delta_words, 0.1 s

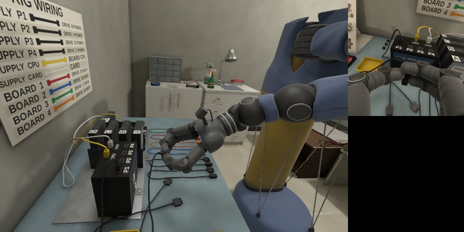R -11 273 341, -86 49 -15, -21 -8 97, 0, tips 0 -14 158, 15 0 155, -15 16 162. Base. Camera 1231, 3 41 91, 100 -7 0

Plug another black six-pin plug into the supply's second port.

R left 10 up 11 near 7 tipnear 1 ccw 2 tipleft 10t500512492i500498498m500484491 B500500500
